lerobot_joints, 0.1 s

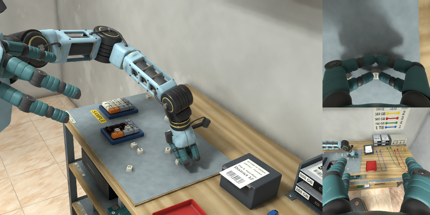R joints 77 36 -29 122 84 -84 112, 430 -33 464, 48 74 -48, 84 -55 -1, 112, tips 19 -66 131, 19 66 131, -19 66 131, -19 -66 131. L joints 20 81 -36 102 -114 72 -19, 431 478 13, 13 16 -98, 77 -64 0, 0, tips 19 6 109, 19 -8 110, -19 -12 109, -19 12 109. Torso joints 714. Base. Camera 805 -400 705, -41 78 -48, 87 49 5
{"right_j1.pos": 77.1, "right_j2.pos": 35.6, "right_j3.pos": -29.1, "right_j4.pos": 121.8, "right_j5.pos": 83.8, "right_j6.pos": -84.1, "right_j7.pos": 111.9, "right_grip.pos": 100, "right_thumb_x.pos": 18.6, "right_thumb_y.pos": -65.8, "right_thumb_z.pos": 131.2, "right_index_x.pos": 18.6, "right_index_y.pos": 65.7, "right_index_z.pos": 131.2, "right_middle_x.pos": -18.6, "right_middle_y.pos": 65.7, "right_middle_z.pos": 131.2, "right_ring_x.pos": -18.6, "right_ring_y.pos": -65.7, "right_ring_z.pos": 131.2, "left_j1.pos": 20.0, "left_j2.pos": 80.8, "left_j3.pos": -36.3, "left_j4.pos": 101.8, "left_j5.pos": -113.8, "left_j6.pos": 72.3, "left_j7.pos": -19.1, "left_grip.pos": 0, "left_thumb_x.pos": 18.6, "left_thumb_y.pos": 6.0, "left_thumb_z.pos": 109.4, "left_index_x.pos": 18.6, "left_index_y.pos": -8.0, "left_index_z.pos": 109.6, "left_middle_x.pos": -18.6, "left_middle_y.pos": -12.3, "left_middle_z.pos": 108.7, "left_ring_x.pos": -18.6, "left_ring_y.pos": 11.9, "left_ring_z.pos": 108.9, "t1.pos": 714.1, "forward.pos": 0.0, "left.pos": 0.0, "turn_left.pos": 0.0}

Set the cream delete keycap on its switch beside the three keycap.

{"right_j1.pos": 77.2, "right_j2.pos": 35.6, "right_j3.pos": -29.2, "right_j4.pos": 121.8, "right_j5.pos": 83.8, "right_j6.pos": -84.1, "right_j7.pos": 111.9, "right_grip.pos": 100, "right_thumb_x.pos": 18.6, "right_thumb_y.pos": -65.8, "right_thumb_z.pos": 131.2, "right_index_x.pos": 18.6, "right_index_y.pos": 65.7, "right_index_z.pos": 131.2, "right_middle_x.pos": -18.6, "right_middle_y.pos": 65.7, "right_middle_z.pos": 131.2, "right_ring_x.pos": -18.6, "right_ring_y.pos": -65.7, "right_ring_z.pos": 131.2, "left_j1.pos": 20.2, "left_j2.pos": 80.8, "left_j3.pos": -36.2, "left_j4.pos": 101.8, "left_j5.pos": -113.8, "left_j6.pos": 72.5, "left_j7.pos": -19.1, "left_grip.pos": 0, "left_thumb_x.pos": 18.6, "left_thumb_y.pos": 5.1, "left_thumb_z.pos": 107.4, "left_index_x.pos": 18.6, "left_index_y.pos": -7.5, "left_index_z.pos": 107.7, "left_middle_x.pos": -18.6, "left_middle_y.pos": -9.4, "left_middle_z.pos": 107.6, "left_ring_x.pos": -18.6, "left_ring_y.pos": 9.8, "left_ring_z.pos": 108.6, "t1.pos": 714.0, "forward.pos": 0.0, "left.pos": 0.0, "turn_left.pos": 0.0}
